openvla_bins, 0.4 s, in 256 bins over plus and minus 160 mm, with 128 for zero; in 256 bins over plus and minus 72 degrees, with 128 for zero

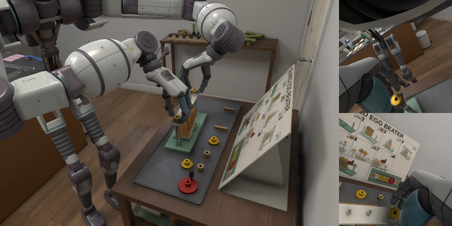R 26 6 822, 10 85 51, 67 32 -67, 33, tips 21 30 153, 34 84 154, 8 84 154. L 103 -104 982, 2 83 56, 94 18 -29, 33, tips 22 -31 153, 34 -85 154, 8 -85 155. Base. Camera 605, -6 -84 -54

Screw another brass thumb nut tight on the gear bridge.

127 128 128 126 107 114 75 128 130 128 128 128 128 128 127 128 128 128 128 126 109 116 77 128 128 128 128 129 128 129 128 128 128 128 128
